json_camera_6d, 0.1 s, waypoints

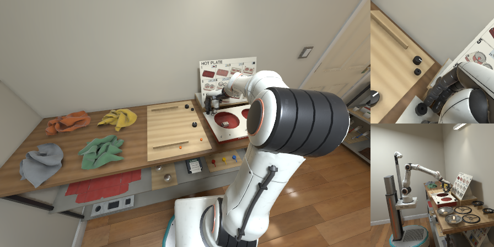R 173 -83 829, 0 70 71, -38 -66 65, 26, tips 21 44 177, 34 91 178, 9 90 178, -14 57 94, -30 55 85. Base. Head -5 45. Camera 621, 0 -71 -71
{"arm": {"position": [0.173, -0.083, 0.829], "rotation": [-0.924, 0.274, -0.267, -0.383, -0.660, 0.646], "gripper": 0.026, "thumb": [0.021, 0.044, 0.177], "index": [0.034, 0.091, 0.178], "middle": [0.009, 0.090, 0.178], "ring": [-0.014, 0.057, 0.094], "little": [-0.030, 0.055, 0.085]}, "base": [0.000, 0.000, 0.000], "head": [-0.087, 0.787]}

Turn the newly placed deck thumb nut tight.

{"arm": {"position": [0.138, -0.081, 0.827], "rotation": [-0.925, 0.276, -0.263, -0.381, -0.659, 0.649], "gripper": 0.025, "thumb": [0.021, 0.044, 0.177], "index": [0.034, 0.090, 0.178], "middle": [0.009, 0.089, 0.178], "ring": [-0.015, 0.058, 0.093], "little": [-0.030, 0.055, 0.084]}, "base": [0.000, 0.000, 0.000], "head": [-0.087, 0.784]}
